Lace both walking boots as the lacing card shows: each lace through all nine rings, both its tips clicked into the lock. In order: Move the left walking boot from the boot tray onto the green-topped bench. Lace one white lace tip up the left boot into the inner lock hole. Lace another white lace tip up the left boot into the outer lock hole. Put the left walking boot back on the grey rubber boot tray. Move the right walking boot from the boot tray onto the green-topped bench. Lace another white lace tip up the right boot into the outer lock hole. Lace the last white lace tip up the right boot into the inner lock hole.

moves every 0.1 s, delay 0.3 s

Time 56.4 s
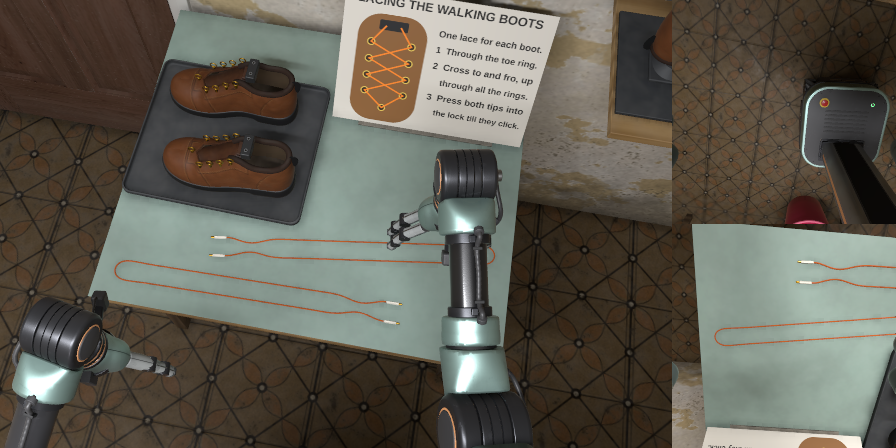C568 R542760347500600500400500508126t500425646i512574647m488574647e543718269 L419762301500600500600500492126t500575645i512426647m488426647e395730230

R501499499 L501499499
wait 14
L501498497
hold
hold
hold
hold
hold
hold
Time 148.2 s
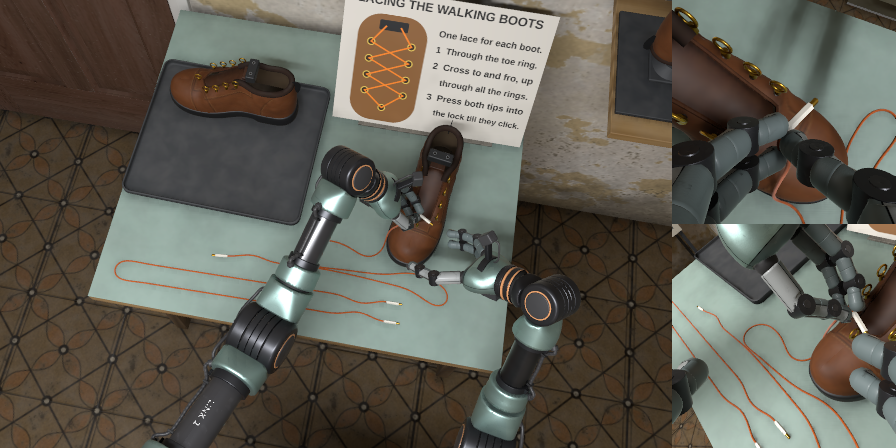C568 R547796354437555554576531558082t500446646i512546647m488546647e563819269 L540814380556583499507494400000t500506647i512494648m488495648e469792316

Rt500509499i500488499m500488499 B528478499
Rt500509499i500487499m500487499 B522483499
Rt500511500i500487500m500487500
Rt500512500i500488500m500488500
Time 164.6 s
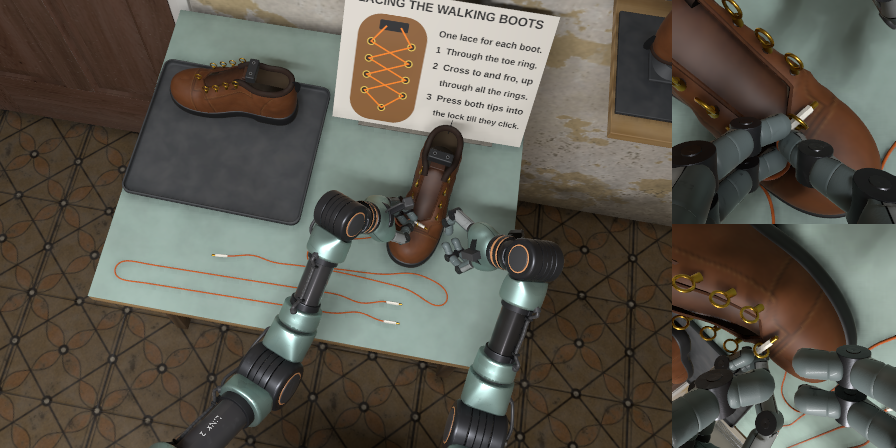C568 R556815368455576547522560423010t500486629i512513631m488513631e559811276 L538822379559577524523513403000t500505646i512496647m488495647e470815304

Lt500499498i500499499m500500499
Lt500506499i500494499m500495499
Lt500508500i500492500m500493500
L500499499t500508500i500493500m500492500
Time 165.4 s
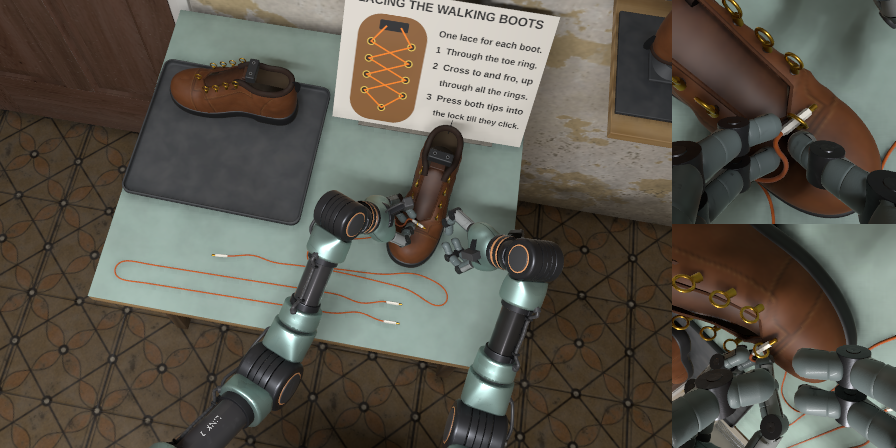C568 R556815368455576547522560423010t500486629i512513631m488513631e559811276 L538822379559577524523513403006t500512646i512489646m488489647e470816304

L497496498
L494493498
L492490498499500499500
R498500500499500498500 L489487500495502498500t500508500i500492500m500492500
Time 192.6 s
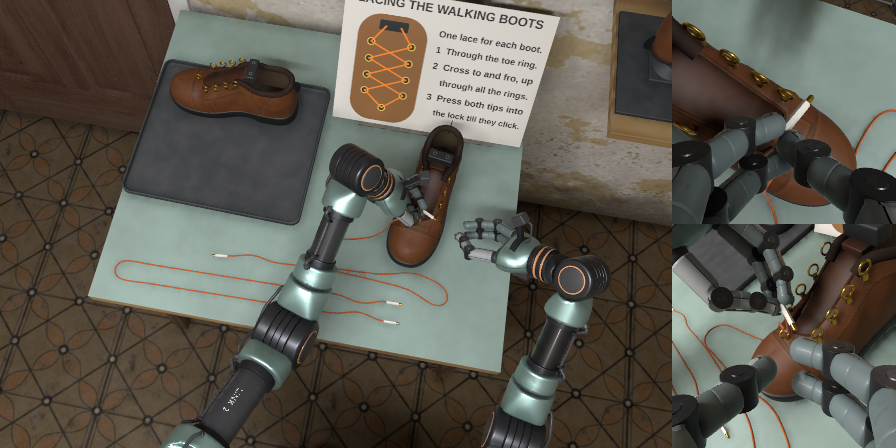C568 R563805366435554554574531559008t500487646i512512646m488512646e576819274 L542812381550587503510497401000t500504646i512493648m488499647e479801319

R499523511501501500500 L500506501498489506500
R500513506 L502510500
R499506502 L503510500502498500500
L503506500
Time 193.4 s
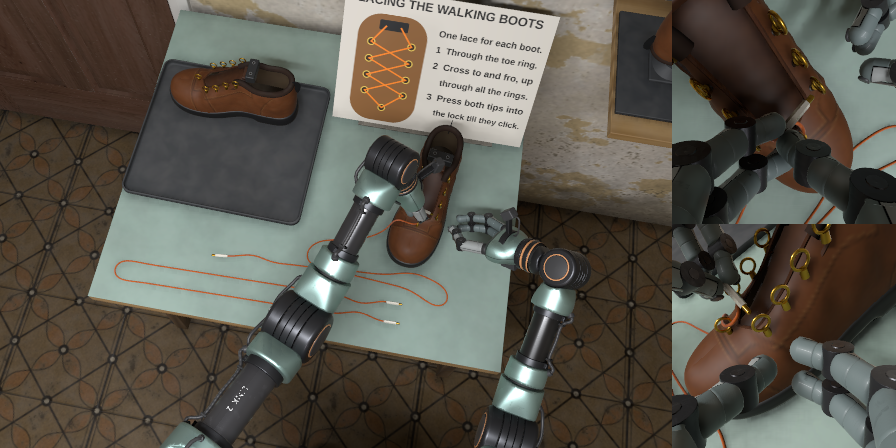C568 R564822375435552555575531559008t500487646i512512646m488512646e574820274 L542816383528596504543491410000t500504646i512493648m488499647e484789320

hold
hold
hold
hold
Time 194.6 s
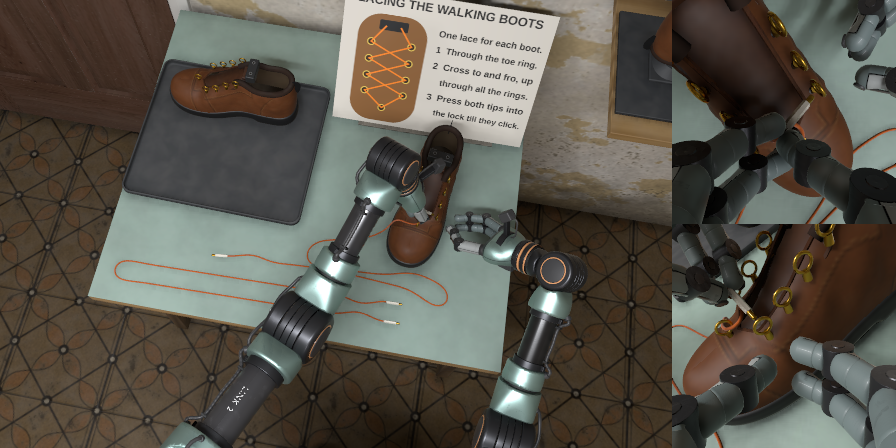C568 R563823376436550558576529559008t500487646i512512646m488512646e573822273 L542816383527596504543491410000t500504646i512493648m488499647e484789319

L508504496
R496500502 L509504497
R493501503 L508503497
R492501503 L507502496t500494497i500507497
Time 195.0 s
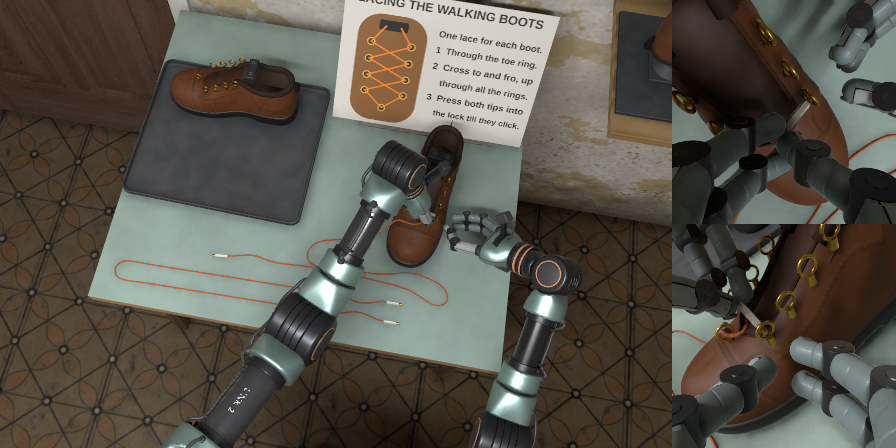C568 R562823376436548560576528558008t500487646i512512646m488512646e571823272 L545818382527596505544492411000t500504646i512493648m488499647e486788318

R493501503 L505502497m500504498
R495500502 Li500506498
R497500501
hold
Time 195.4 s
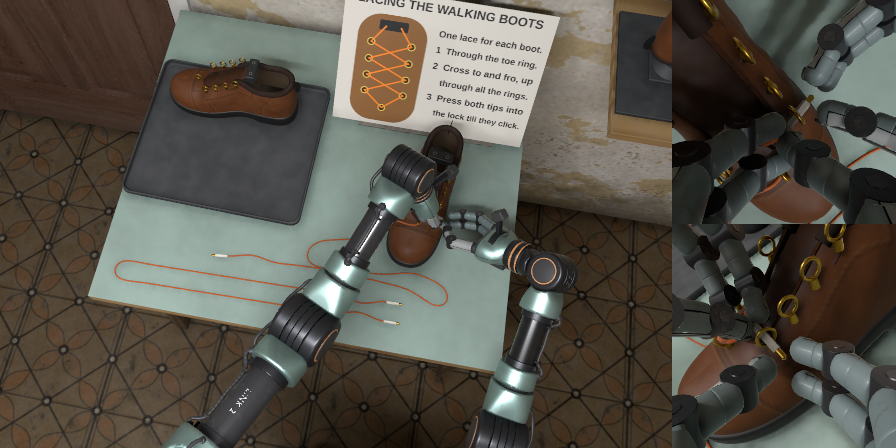C568 R559824378436548560576528558008t500487646i512512646m488512646e570823273 L549819381527596505544492411000t500504646i512493648m488499647e487787317

L499499498
hold
hold
R499499499501499500500
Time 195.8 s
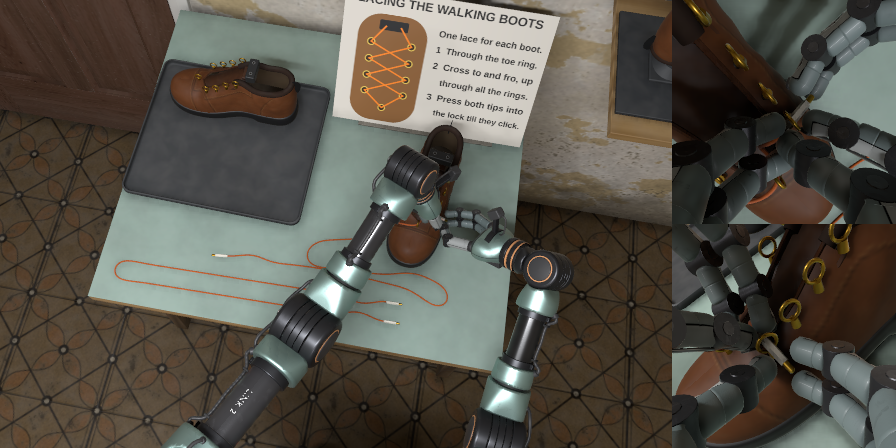C568 R558824379436549560576528558008t500487646i512512646m488512646e569823273 L549820381527596505544492411000t500504646i512493648m488499647e488787317

hold
R499499500500499499500
R499499500500498499500
Rt500506500i500496500m500495500
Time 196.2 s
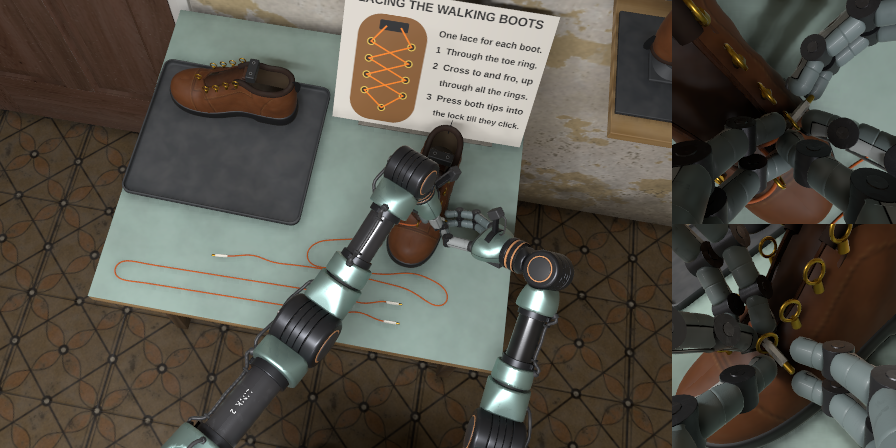C568 R558824379436548560576528559008t500487646i512512646m488512646e569823273 L549820381527596505544492411000t500504646i512493648m488499647e488787317

hold
Rt500506500i500495500m500495500
Rt500502500i500495500m500495500
Rt500503498i500499499m500499499
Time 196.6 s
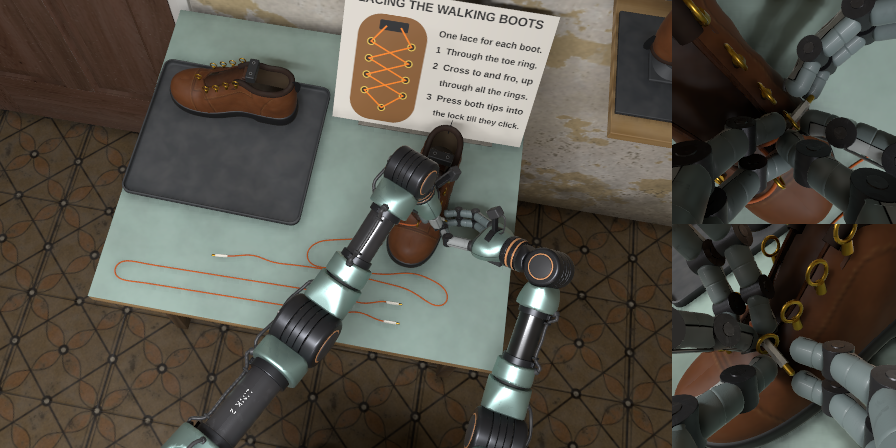C568 R558824379435549559575527560004t500490646i512511646m488510647e570822274 L549820381527596505544492411000t500504646i512493648m488499647e488787317

Rt500506497i500497498m500498498
Rt500509496i500495497m500497498
Rt500507497 Li500506497
Ri500494497m500497499
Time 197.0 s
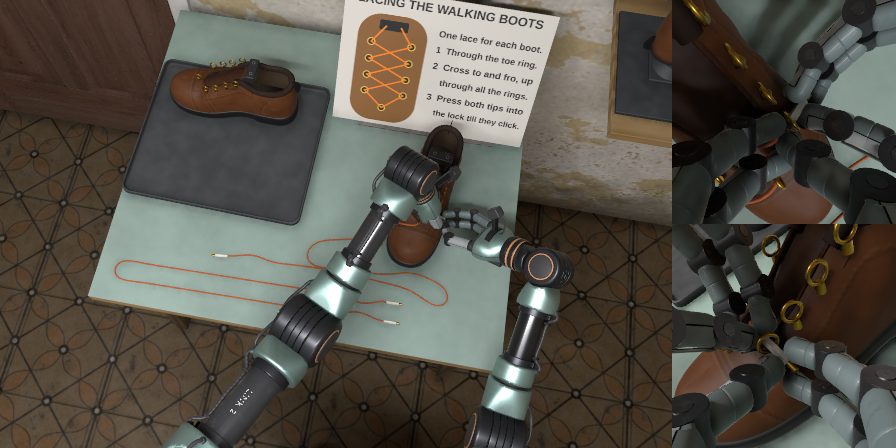C568 R558824379435549559575527560000t500492646i512508647m488506646e570822274 L549820381527596505544492411000t500504646i512493648m488499647e488787317

hold
Li500506498
hold
Ri500497499m500499500 Lt500495498
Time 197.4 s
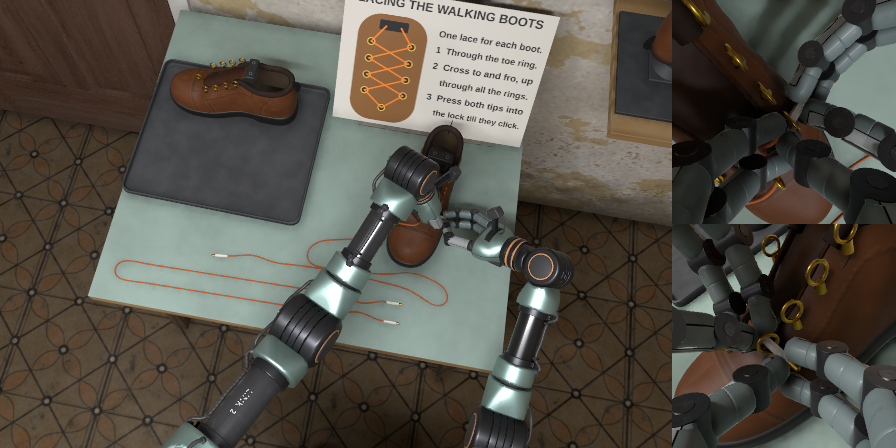C568 R558824379435549559575527560000t500495645i512509646m488504645e570822274 L549820381527596505544492411000t500504646i512493648m488499647e488787317

Rt500503499
Rt500502499i500500501m500501500
Rt500501500i500501501
hold
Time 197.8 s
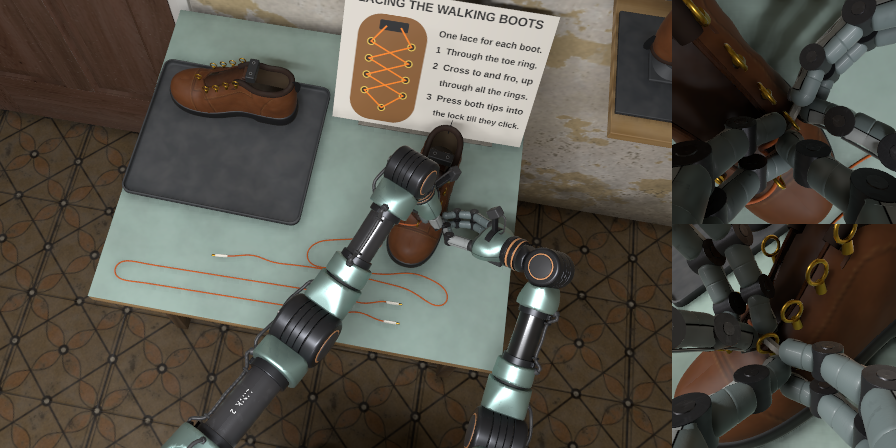C568 R558824379435549559575527560000t500495644i512505645m488504645e570822274 L549820381527596505544492411000t500504646i512493648m488499647e488787317

hold
Rm500499500
Ri500499500 Lm500503499
Lt500499499i500503498m500499499
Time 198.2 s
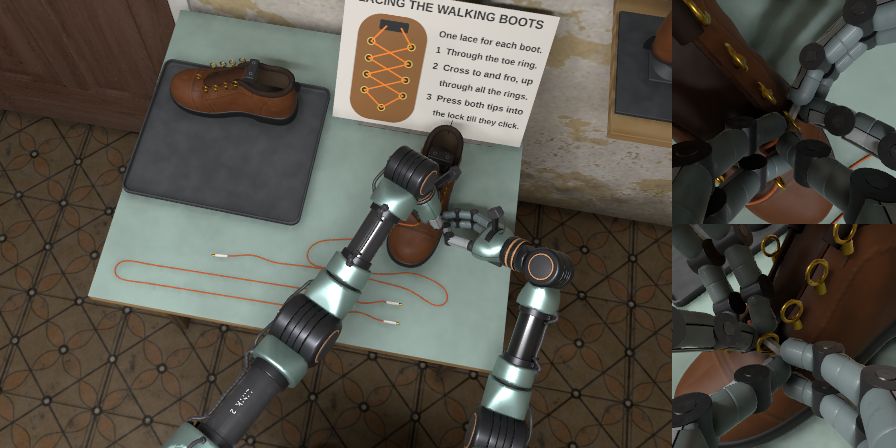C568 R558824379435549559575527560000t500495645i512506646m488506645e570822274 L549820381527596505544492411000t500504646i512493648m488499647e488787317

Lt500504499i500499498m500494499
Rt500502499 Lt500507499i500497498m500491499
Lt500507500i500497499m500492500
Lt500506500
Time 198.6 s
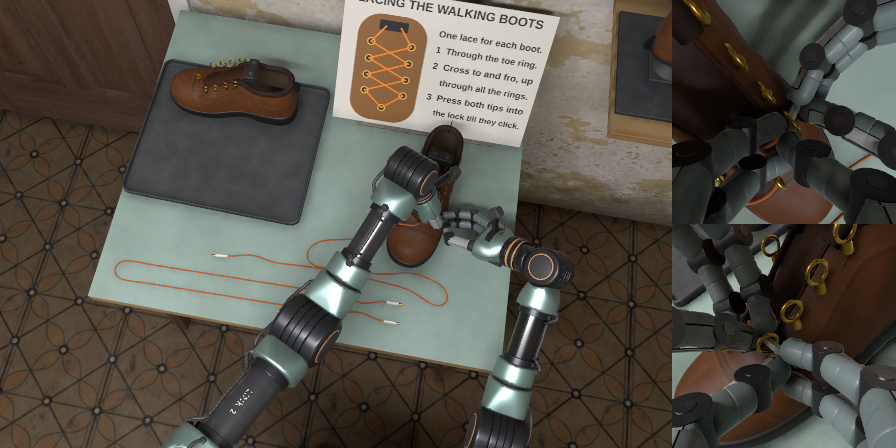C568 R558824379435549559575527560000t500495645i512506646m488506646e570822274 L549820381527596505544492411000t500504646i512493648m488499647e488787317

L499498499t500502500
R501500498 L498496499
R503502498 L496492498t500499500
R507504497 L493487498
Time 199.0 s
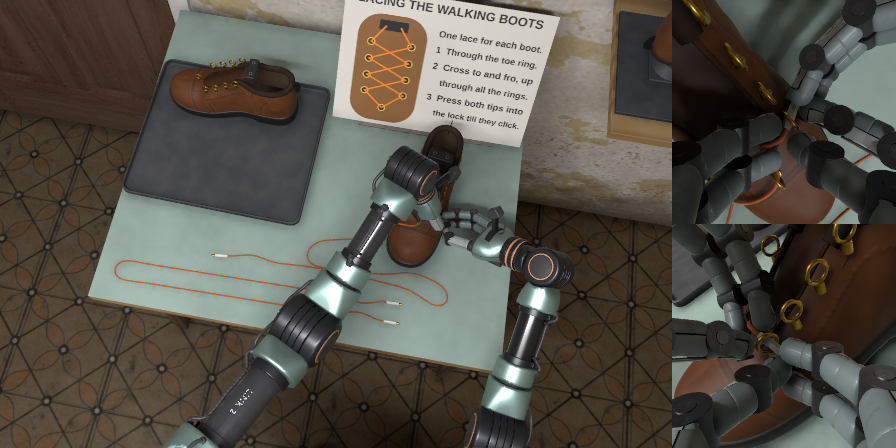C568 R558824379435549559575527560000t500496645i512506646m488506646e570822274 L549820381527596505544492411005t500512645i512490646m488491646e488787317

R510504497t500502499m500498500 L491484498501501500500t500506500i500494500m500493500
R512503497t500503498i500498499 L492483498504505498500t500515500i500485500m500485500
R512502497500501500500t500504498m500497499 L494486498508509496500t500515500i500485500m500485500
R511499496499502500500t500504498i500497499m500497499 L496489499512514494500
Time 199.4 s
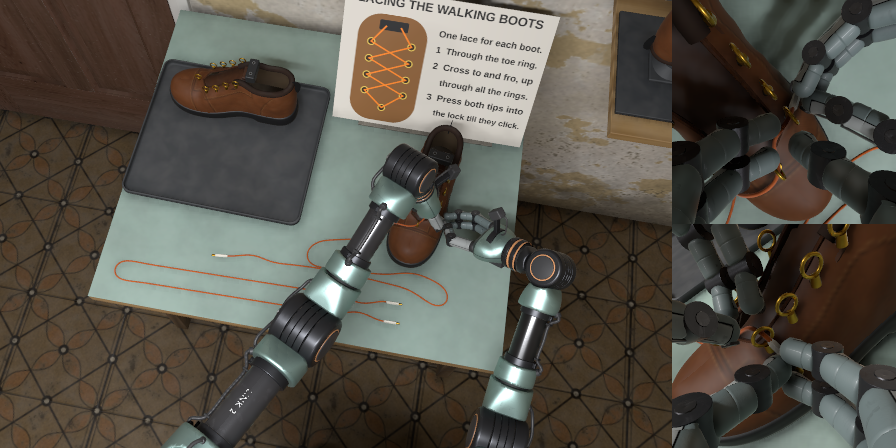C568 R560826378435549559575527560000t500496645i512506646m488506646e571822273 L548816381527596505544492410005t500511645i512489646m488490646e487786318

R509495495496504500500t500505498i500497499m500496498 L499492499515518492500t500504500
R503488495492508499500 L500493499517521491500
R497481494487512498500t500501500i500501500m500499500 L500494500518521490500
R492477494483516497500i500500501 L500494500518521490500
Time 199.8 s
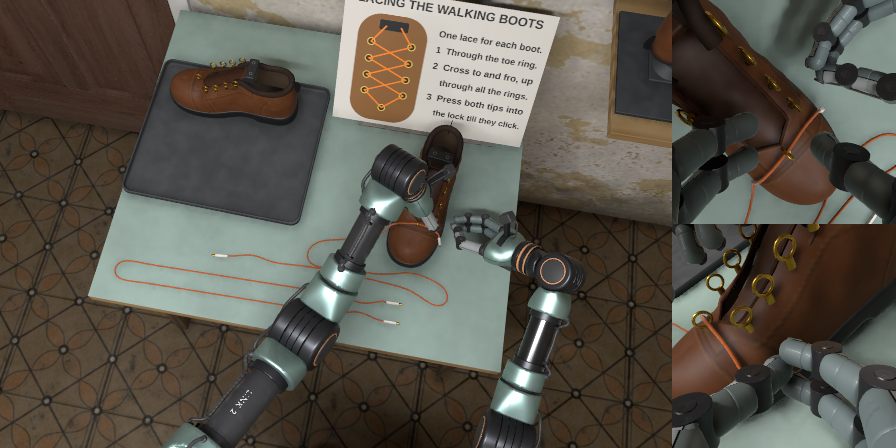C568 R565827377436549559576528559000t500496644i512505646m488505646e574822272 L546811381535593513529502404035t500527645i512475646m488475646e486797316

R491475494480518497500i500499500 L500495500518521491500
R491477494480519497500 L501495500517520491500
R493481495482517497500 L503497500515517492500
R494486497487512498500t500502499 L506501500511512494500
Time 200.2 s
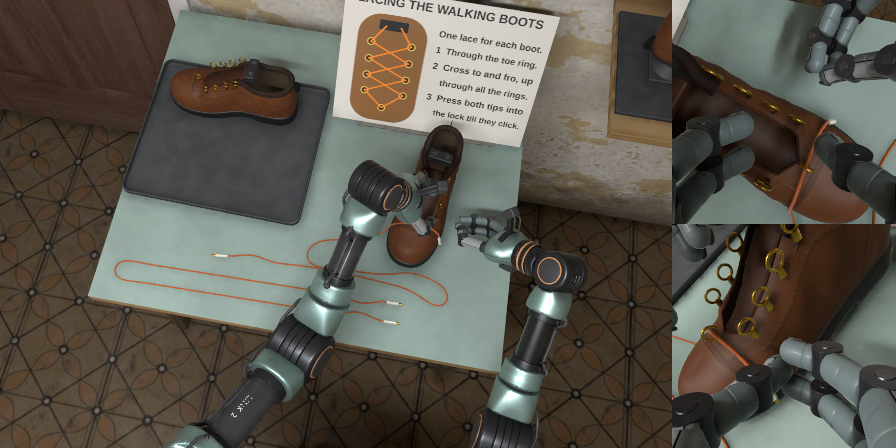C568 R565820375448562559586536537000t500496645i512506646m488505646e569820276 L547808382554582521501524403036t500527645i512474646m488474647e483808313

R496491498492507499500 L509504499506507497500
L512507498503504498500
R500498499499501499500 L513507497
L510507498500500500500
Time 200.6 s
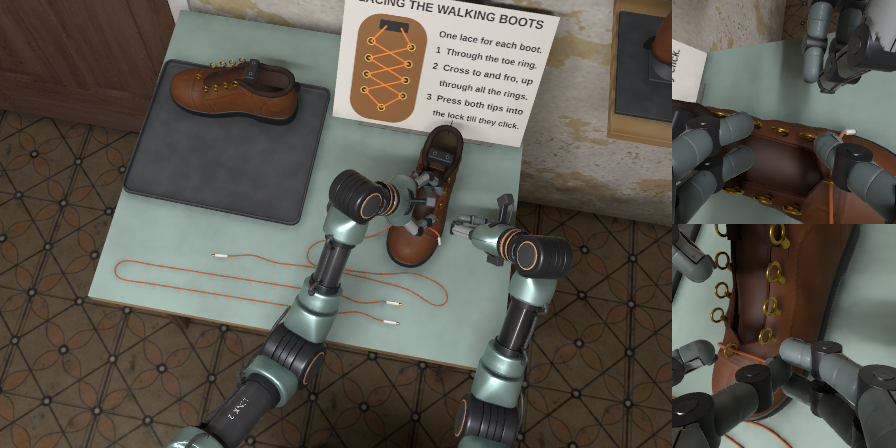C568 R562813374461575553591540511000t500496645i512506646m488505646e564815280 L549808382566572522486541410036t500527645i512474646m488474646e481813312

L507505498
L504502498
hold
L500500499
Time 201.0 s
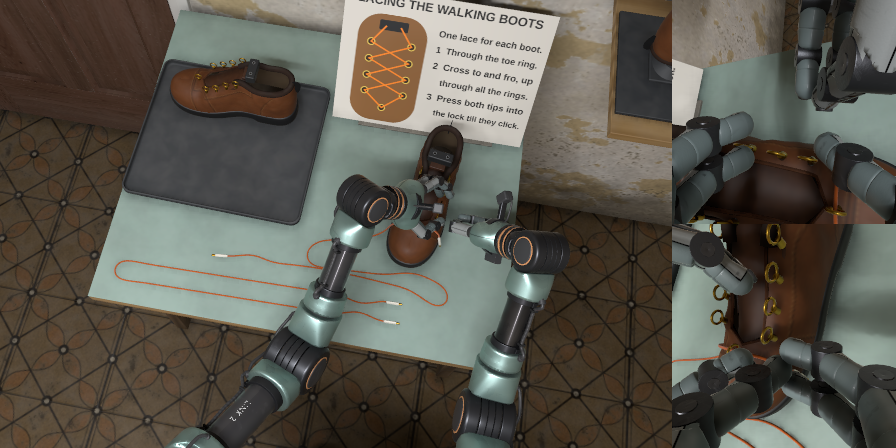C568 R562813373463577552592539507000t500496645i512506646m488505646e564813281 L554811381567571522483543412036t500527645i512474646m488474646e483813310

hold
hold
hold
hold
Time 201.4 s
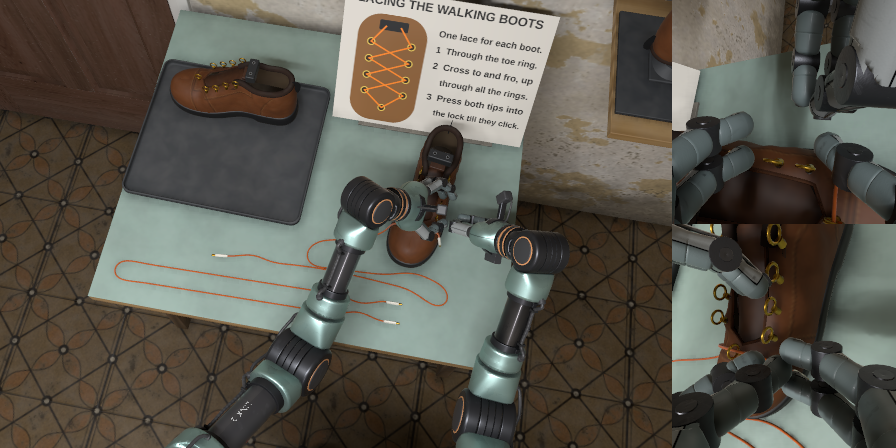C568 R562813373463577552592539507000t500496645i512506646m488505646e563813281 L555812381567571522483543411036t500527645i512474646m488474646e483813309

hold
hold
L500499500
hold
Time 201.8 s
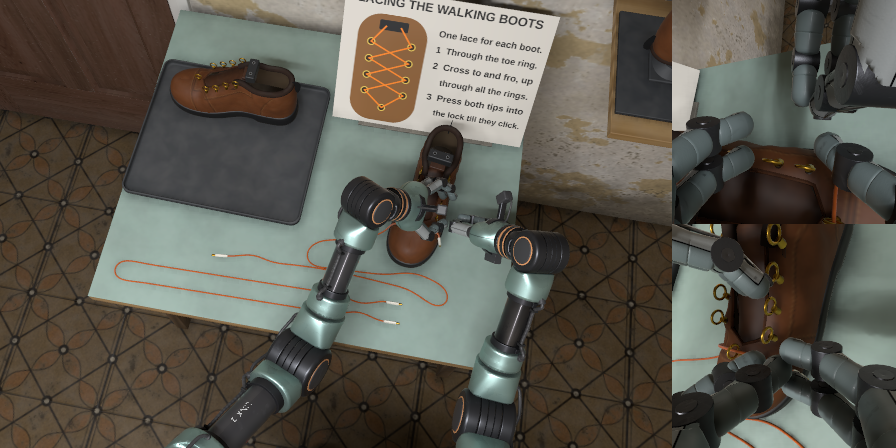C568 R562813373463577552592539507000t500496645i512506646m488505646e564813281 L555812381567571522483543411036t500527645i512474646m488474646e483813309

hold
hold
R499500497501496499500 L496496498499500500500t500494500i500505500m500506500
R500502494503491497500t500498500i500502500m500502500 L492494498497500499500t500488500i500512500m500512500
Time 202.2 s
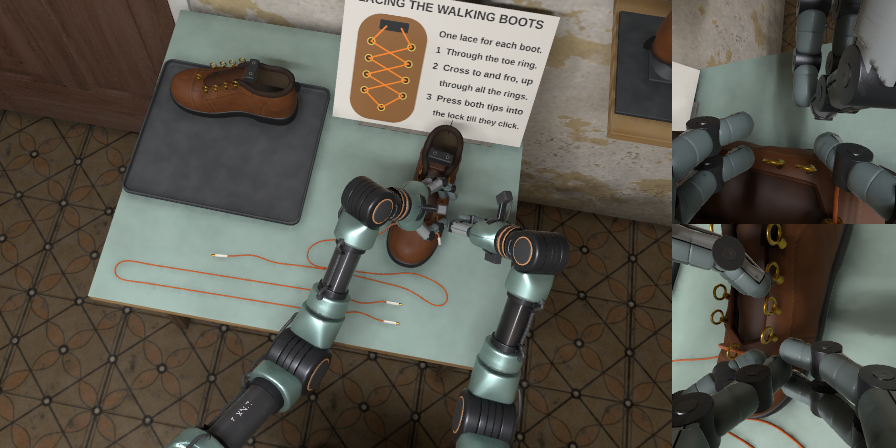C568 R562813373463577552592539507000t500496645i512506646m488505646e564813281 L555812381567571522483543411036t500527645i512474646m488474646e483813310

R501504491505484495500t500492500i500505500m500506500 L484494498491498499500
R502505489506479493500t500490501i500507501m500508501 L478496498486494499500t500497499i500503499m500503499
R502505489506478493500 L473499499480490499500t500497500i500502500m500503500
R501504490505480494500i500504500m500504500 L469503499475487499500t500498500i500501500m500502500
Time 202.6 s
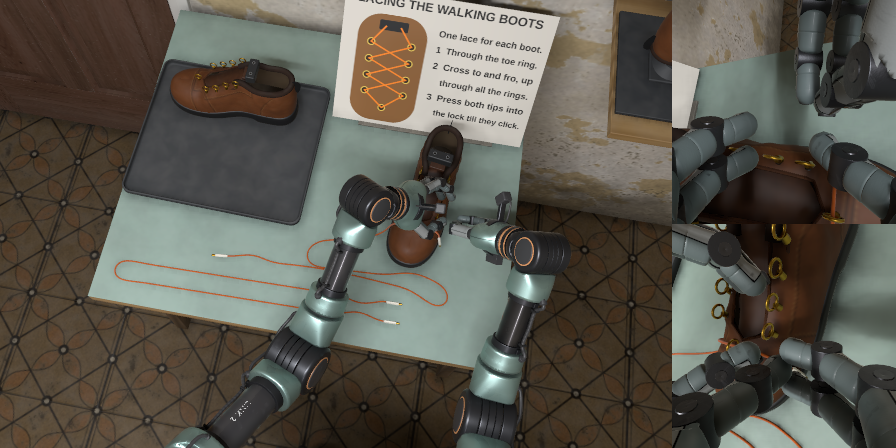C568 R562814372461577551592536516000t500495645i512507646m488506646e565814280 L553811381568571520484540410022t500519646i512480647m488481647e481813312

R500502493503486496500i500502500 L468505500473486499500t500494498i500504499m500504499
R500500496502493498500t500499500 L468505501474486499500t500499500i500501500m500501500
R500499498501498499500 L472504501477488500500t500497499i500502499m500502499
L477504500481490500500t500502501i500501501m500499501
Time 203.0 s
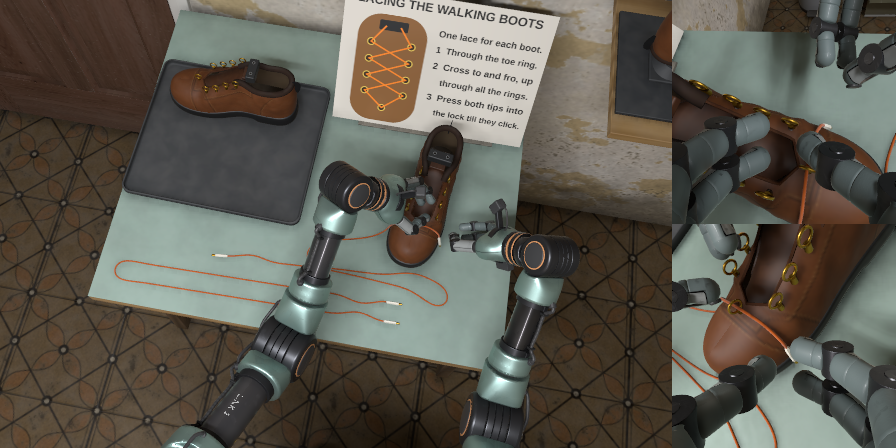C568 R563816368454577544586526544010t500486646i512513647m488513647e567814280 L542812381565575507498511401014t500515645i512484646m488485646e473811318

L486502499488494500500t500499500i500501500m500501500
L493500499495497500500t500502501i500500501m500499501
hold
L500499499500500500500
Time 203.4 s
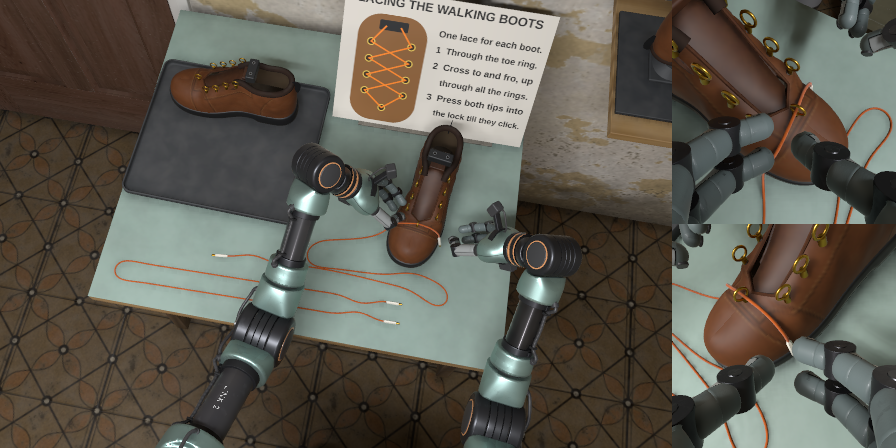C568 R563816368454578543585524548011t500485646i512513647m488514646e568814280 L531814382565576495515481403010t500513645i512486646m488486646e466810322

hold
L500499499
Lt500501500
Lt500509503i500492502m500492502
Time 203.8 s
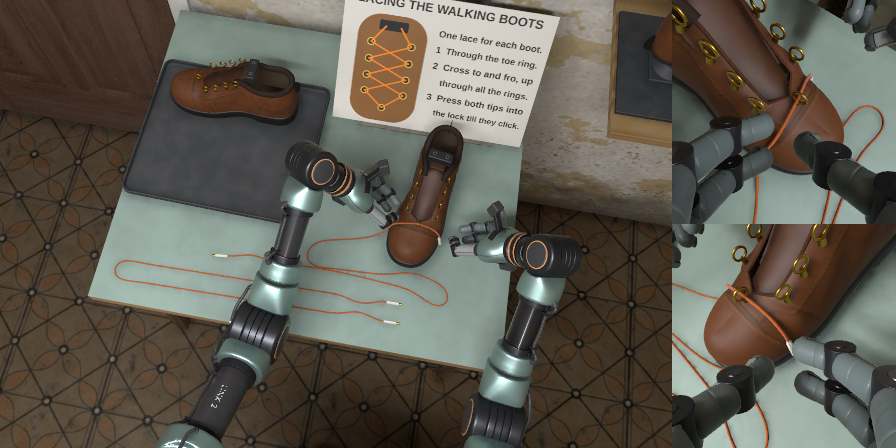C568 R563816368454578543585524547011t500485646i512513647m488514646e568814280 L530814382564576494516478404012t500515645i512486647m488486647e466810322

Lt500525506i500474506m500474506
Lt500546504i500457504m500458504
Lt500549498i500460500m500453498
Lt500533495i500466495m500474497
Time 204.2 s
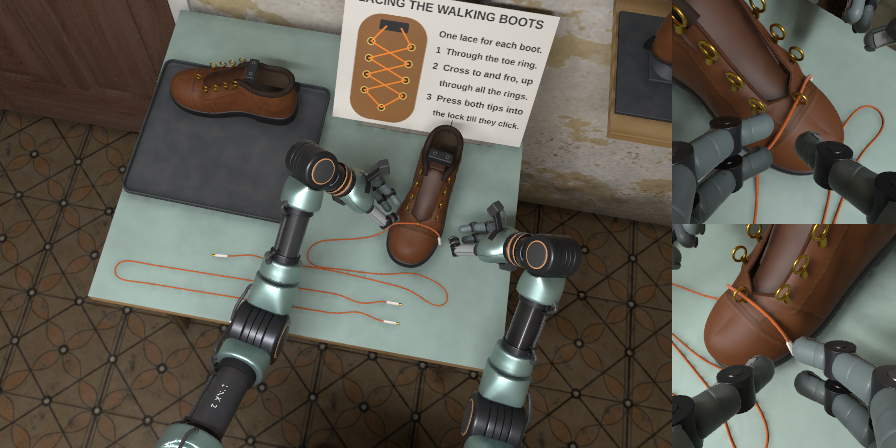C568 R563816368454578543585524547011t500485646i512513647m488514646e568814280 L530814382564576494516478404021t500520647i512482648m488482648e466810322

Lt500518494i500478494m500479494
Li500487496
hold
hold
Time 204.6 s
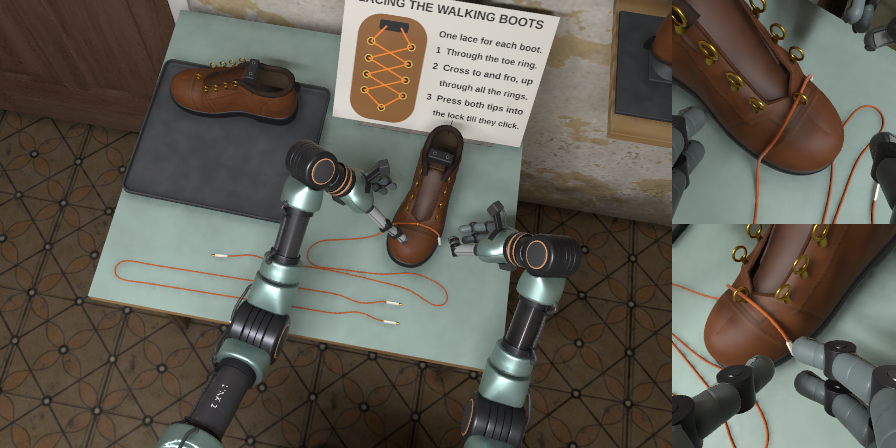C568 R563816368454578543585524547011t500485646i512513647m488514646e568814280 L530814382564576494516478404117t500570648i512435650m488436650e466810322

Rt500491503i500509503m500508503
Rt500475506i500528506m500528506 Lm500499500
Rt500452503i500543503m500545503
Rt500452498i500550497m500546498
